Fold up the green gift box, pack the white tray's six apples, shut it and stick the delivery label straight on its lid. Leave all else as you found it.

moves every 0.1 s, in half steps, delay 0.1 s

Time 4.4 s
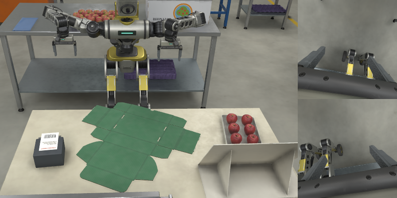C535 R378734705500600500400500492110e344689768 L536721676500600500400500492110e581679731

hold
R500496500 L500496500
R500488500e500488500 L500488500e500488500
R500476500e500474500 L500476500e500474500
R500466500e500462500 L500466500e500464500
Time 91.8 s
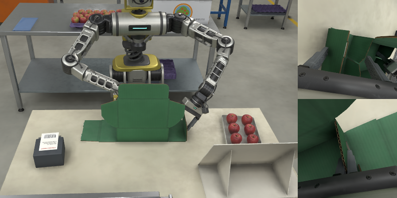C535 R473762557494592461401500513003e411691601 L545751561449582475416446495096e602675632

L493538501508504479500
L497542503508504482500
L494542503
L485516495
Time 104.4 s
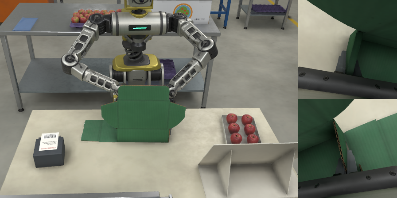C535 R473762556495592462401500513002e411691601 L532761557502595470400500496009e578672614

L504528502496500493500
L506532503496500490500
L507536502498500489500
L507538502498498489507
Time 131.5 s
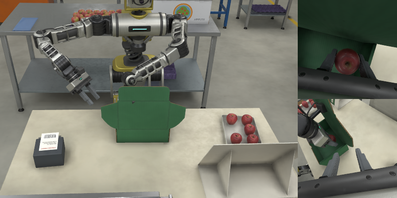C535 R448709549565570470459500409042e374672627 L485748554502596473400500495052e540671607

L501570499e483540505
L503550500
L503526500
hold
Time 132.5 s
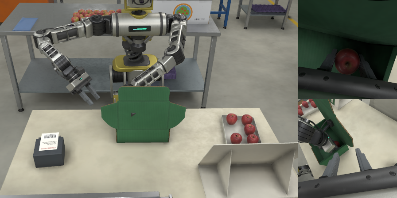C535 R448709549565570470459500409042e374671627 L485760553502596472400500495054e537678608

L500500500500500500500
hold
L500486500
L500462500
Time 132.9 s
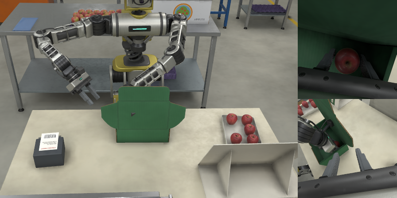C535 R448709549565570470459500409042e374671627 L485759553502596472400500495061e538677608

L503434500
L507410502500498500500
Re499500501 L528408507503492500500e541436495
L559428514504484502500e561440499
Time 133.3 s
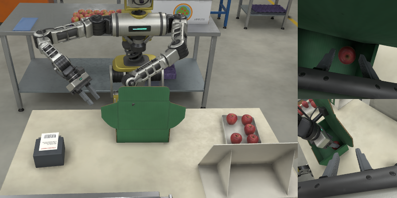C535 R448709549565570470459500409042e374671627 L488742554502596472400500493061e544666606

L585456520504478502500
L599480523504474502500
L606494525504474502500
L608498524504472502500e584482521
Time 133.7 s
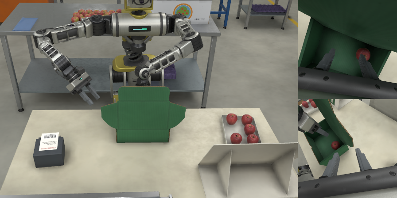C535 R448709549565570470459500409042e374671627 L508735559505597475403499475061e563659609

L608498524506472500500e582482528
L606500525506472500500e576488531
L608500527504472502500e576488536
L606498525504474502500
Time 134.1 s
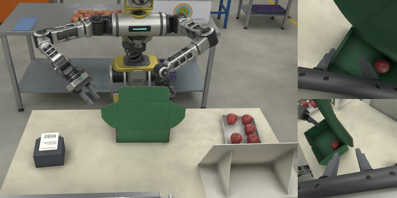C535 R448710549565570470459500409042e373671627 L531735564509598480411499455061e581656616

L606498522504474502500
L608500518503474500500
L609502510501478499500
L609504498499482496500e545498540
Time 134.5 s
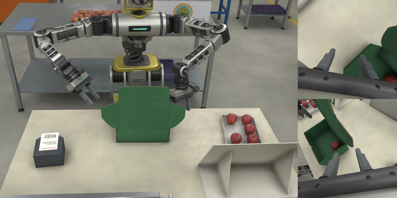C535 R448709549565570470459500409042e373671627 L555735568511598483420499440061e596656626

L607508481495488494500
L604510466492494491500
L603514458491498490503
L601514454488498489500
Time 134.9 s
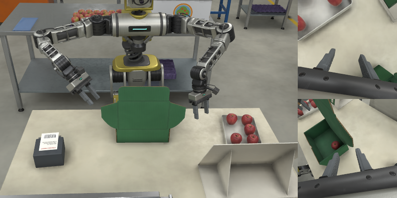C535 R448709549565570470459500409042e373671627 L578737561518596479424500435064e601658631

L599516451486500488500e507512507
L599514451486500488500e500514497
L599514451488500489500e499520496
L599514451488500489500e495524491
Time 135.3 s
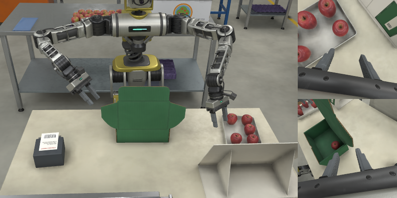C535 R448709549565570470459500409042e373671627 L600740551526592471424500434064e602662631

L587512456488500489503e492524488
L568508465490500492500e492520491
L541504477493500495500
L518502490
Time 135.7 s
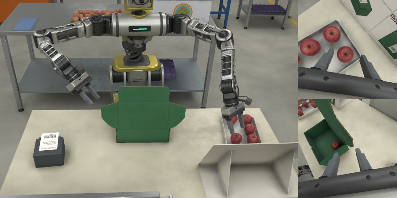C535 R448709549565570470459500409042e373671627 L615742543531588465425500434067e600666629

hold
hold
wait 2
L500520500
L501542499
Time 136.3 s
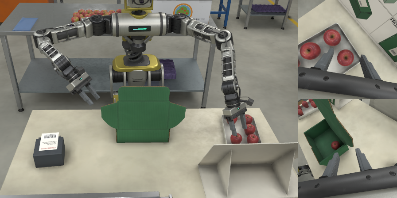C535 R448709549565570470459500409042e374671627 L615743543531588464425500434067e600667629

L501558499
L500560500499502499500
L500556500
L499544499
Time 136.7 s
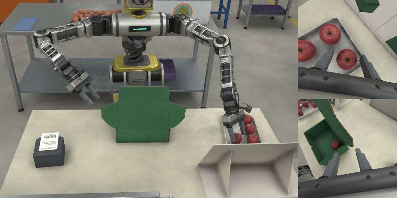C535 R448709549565570470459500409042e374671627 L616755543531588464424500435067e597675627

L500524500
hold
L500500500
L500500500500500500494
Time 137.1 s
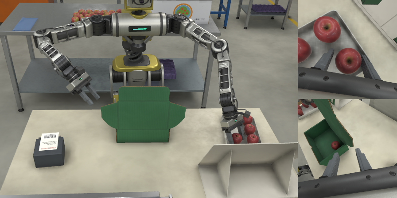C535 R448709549565570470459500409042e374671627 L616760543531588464424500435067e596677626

hold
L500500500500500500494
hold
L500500500500498500494
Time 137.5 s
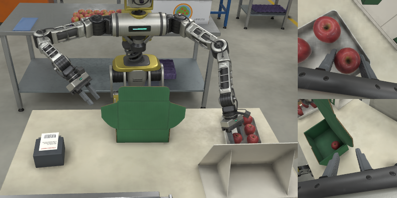C535 R448709549565570470459500409042e374671627 L616760543531588464424500435055e596677626

hold
L500500500500500500494
hold
hold
L500474500e507478502
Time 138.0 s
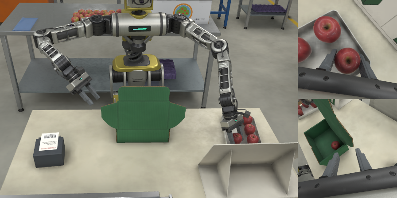C535 R448709549565570470459500409042e374671627 L616760543531588464424500435054e596677626

L500444500e515458508
L497414500
L490402507501500501500
L465412518504500504500
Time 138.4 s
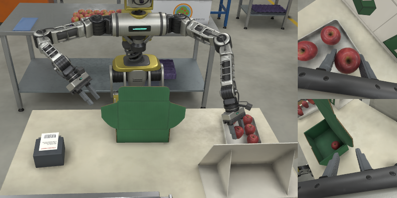C535 R448709549565570470459500409042e374671627 L615743543531588464424500435054e601667630

L436436531510500508500
L413466541511500509500e507462510
L403488548512500511500
L397500550515500511500
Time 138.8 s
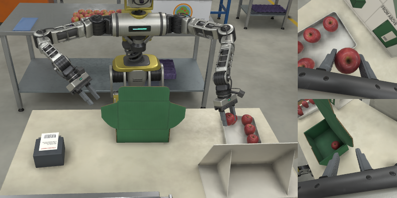C535 R448710549565570470459500409042e374671627 L598734552526592470424500435054e603658633

L397502550514500512500
L394502550514500512500
L396502549514500512500e486486488
L394500544514502512500
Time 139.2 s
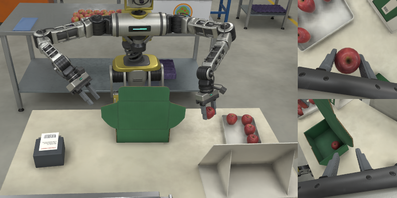C535 R448709549565570470459500409042e374671627 L573734564517597480424500435054e601656631

L395500541512506511500
L392502533510512508500
L390502524507516505500e458494462
L389500514506520503500e447494456
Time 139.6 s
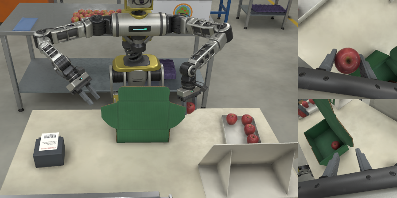C535 R448709549565570470459500409042e374671627 L549735570511598486418500442054e594655625

L389498506506526503500e441496456
L389500503504528502500
L389500503503528503500
L389500503501528501500
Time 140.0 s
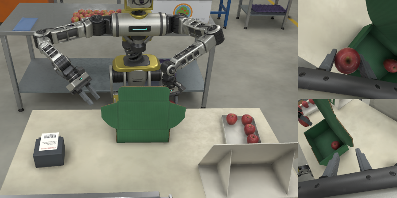C535 R448709549565570470459500409042e374671627 L528735571507599487409501458054e581656616

L389500503501528501500e422504465
L389500503503528500500
L389500503504528502500
L389504503503528503500
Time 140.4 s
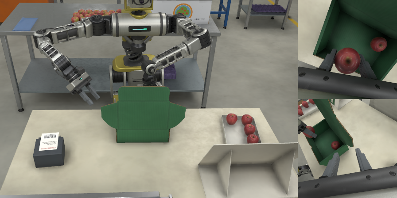C535 R448709549565570470459500409042e374671627 L501735572503599488402501481054e563658609

L394514502501526501500e417520486
L416544503501522501500e423532489
L443572500501514501500
L473588497
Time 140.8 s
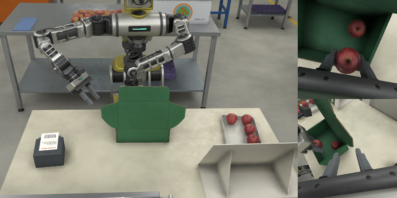C535 R448709549565570470459500409042e373671627 L484746573501599490400501494054e547665606

L493588498499502501500
L500572500
L501548501
L503524500
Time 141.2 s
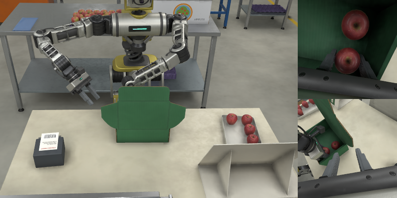C535 R448709549565570470459500409042e374671627 L484759573501599489400500495054e543676607

hold
hold
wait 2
L500500500500500500510
L500500500500500500509
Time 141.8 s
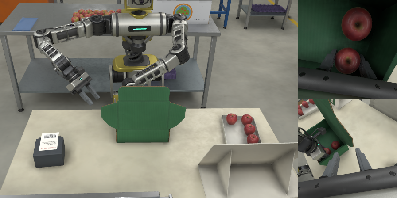C535 R448709549565570470459500409042e374671627 L484760573500599489400500495061e543676607

hold
hold
L500488500e501486499
L500464500e502468496
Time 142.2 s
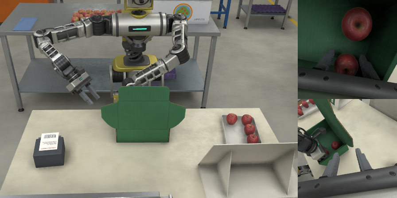C535 R448710549565570470459500409042e374671627 L484758573500599489400500495063e543675607

L503434500e512458495
Re500500500 L506410500e521448497
L525410501501496499500e535444500
L556430506501492499500e562448506
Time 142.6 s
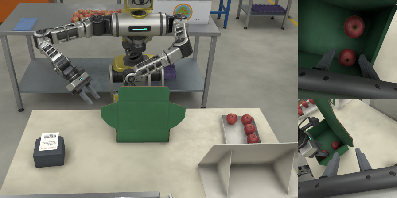C535 R448709549565570470459500409042e374671627 L488740573501599489400500493063e548664606

L583460508500488500500
L600486509501486501500
L609502510503484500500
L609508510501484499500e588490528
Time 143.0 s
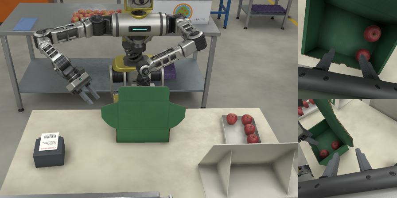C535 R448709549565570470459500409042e374671627 L507737575501599490401500484063e568659610

L606508510500486500500e581488532
L606506510500484500500
L609506510501484499500
L609506510501484499500
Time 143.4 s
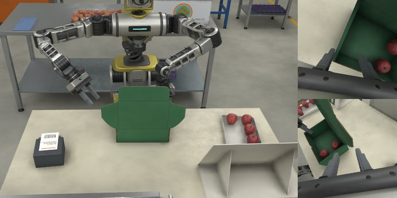C535 R448709549565570470459500409042e374671627 L530739576503599490404500472063e586658618

L606506510500486500500
L606506510500486500500e561496553
L607506508501484499500
L607504508501484499500
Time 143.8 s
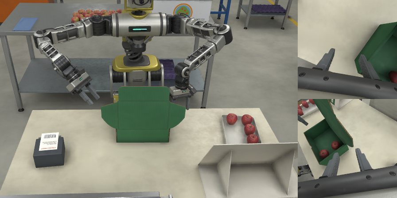C535 R448710549565570470459500409042e374672627 L554740578504599490408500461063e600658630

L607506511500484500503
L607506511500484500500
L607506508500486500500e534504550
L607506508501486499500
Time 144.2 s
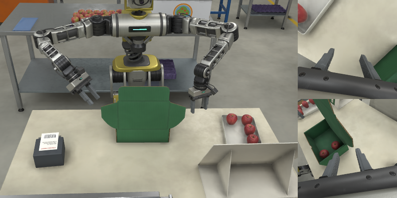C535 R448709549565570470459500409042e373671627 L577741580504600491413499451066e610660642

L607506508501484499500
L607506511500484500500
L606504510500484500500
L606506510500484500500e513506529
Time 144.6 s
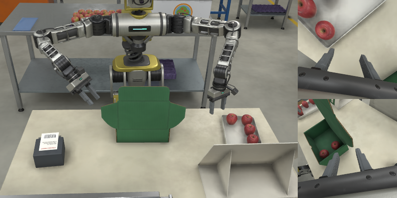C535 R448709549565570470459500409042e374671627 L601742582505600492419500441066e615662652

L594506509500486500500e508502517
L575502505500490500500
L547502504500494500500
L518502502
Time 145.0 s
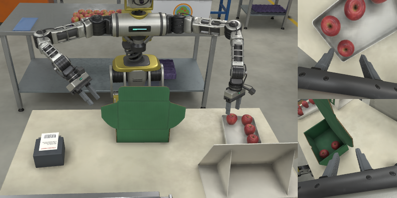C535 R448709549565570470459500409042e374671627 L617743584505600493424499435066e616663655

L503500500
hold
hold
hold
L500520497
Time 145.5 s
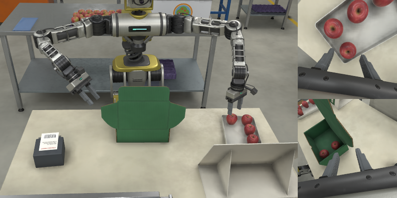C535 R448709549565570470459500409042e374671627 L617743584506600493424499435066e616663655

L499540496
L500556497
L500562497
L500556500
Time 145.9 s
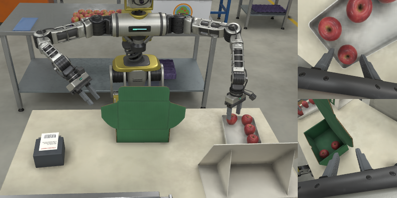C535 R448709549565570470459500409042e374671627 L617754583505600493424500435066e615667651

L500544500
L500524500
hold
hold
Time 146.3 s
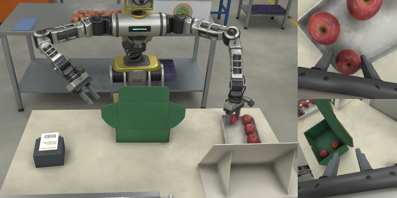C535 R448709549565570470459500409042e374671627 L617760583505600493424500435066e614669650

L500500500500500500494
hold
L500500500500500500494
hold
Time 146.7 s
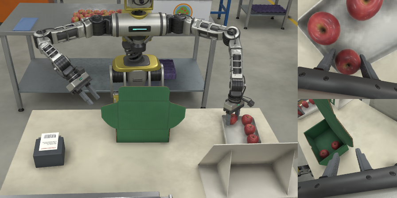C535 R448709549565570470459500409042e374671627 L617760583505600493424499435055e614669650

L501498499500500500494
hold
L500500500499500499494
hold
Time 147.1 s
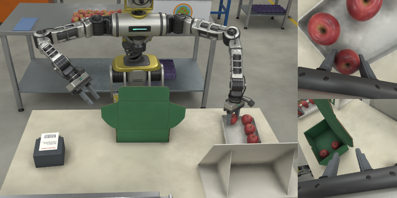C535 R448709549565570470459500409042e374671627 L617760583506600493424500435054e614669650

hold
hold
L500474500
L499446499e508474512
L496418498e507464520
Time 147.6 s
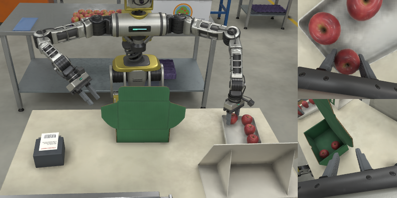C535 R448709549565570470459500409042e374671627 L617757583506600492424500435054e615667651

L492406500
L466414495
L438432486499502499500
R500500500 L416462479497502497500
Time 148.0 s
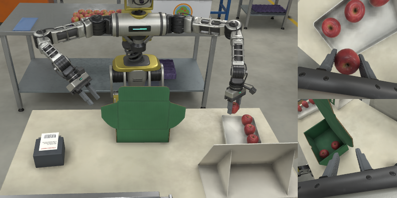C535 R448709549565570470459500409042e374671627 L612738582506599492424499435054e616661654

L401486477496502496500e483484464
L396498475496504496500e477482454
L396500475494504497500
L395500476496502498500
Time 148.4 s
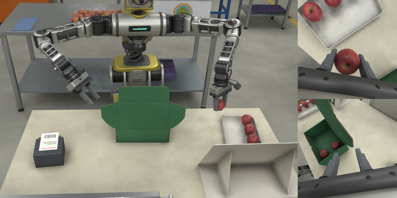C535 R448709549565570470459500409042e374671627 L591735577510599489423500437054e611657645

L395500476496502498500
L398500476494502497500e456490440
L396498475494504497500e449488438
L396498475494504497500e445494439
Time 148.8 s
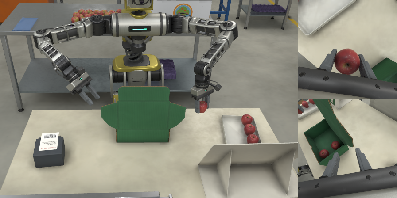C535 R448709549565570470459500409042e374671627 L566735571512598484421500438054e602656632

L396498475494502497500e438494440
L398500476496502496500
L396498475496504496500
L396498475496504498500
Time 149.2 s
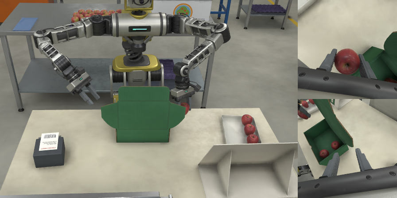C535 R448709549565570470459500409042e374671627 L546735567514597482420500440054e587655619

L398498476494502497500e419502455
L398500476494502497500e411500459
L396500475494504497500
L398504476494504497500
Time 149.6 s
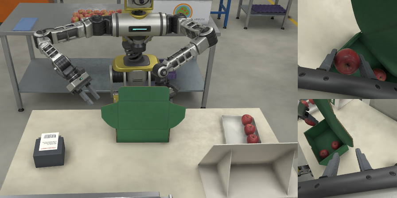C535 R448709549565570470459500409042e374671627 L523735562516596478419500441054e568657610

L402514478494502497500
L424544482496502498500
L451574488e441548491
L478588493e459550497
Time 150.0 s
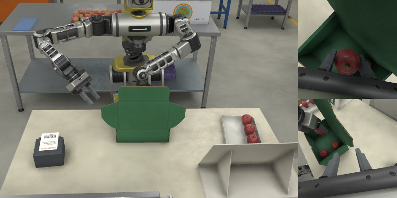C535 R448709549565570470459500409042e373671627 L504741557518595475418500443054e551665607

L494586497
L501568499
L503546500
L500522500
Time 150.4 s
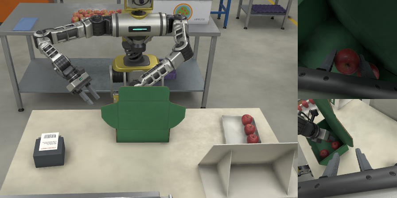C535 R448709549565570470459500409042e374672627 L503758557518595475418500443054e547674607

L501508501
hold
hold
L500502500499500499510
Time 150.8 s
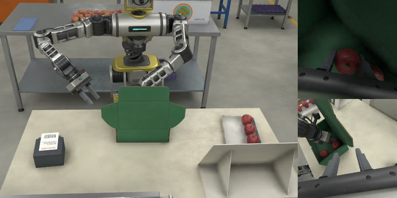C535 R448709549565570470459500409042e373672627 L503760557517595474418500443054e547675607

L500502500499500499509
hold
hold
L500486500
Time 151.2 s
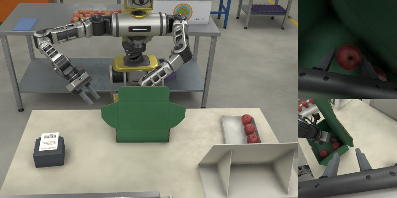C535 R448709549565570470459500409042e373672627 L503760557518595474418500443063e546675607

L500460500
L503432500
Re500498500 L506410503e524440500
L526410508503498500500e542434505
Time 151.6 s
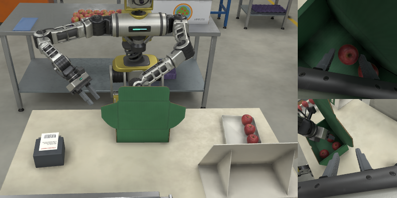C535 R448709549565570470459500409042e374671627 L504744557518595474418500443063e550666606

L556426514506498503500e566442510
L583454520507496505500
L598478522506494503500
L604494525506494503500
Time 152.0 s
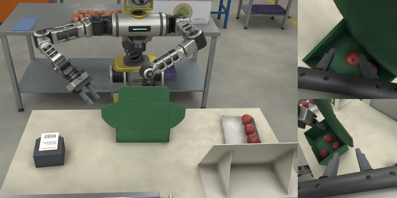C535 R448709549565570470459500409042e374671627 L519735561516596478420500440063e567657610

L604498525507494505500
L605500527507494505500e588490544
L606500525507494505500e581490548
L604498522506494503500e577496552
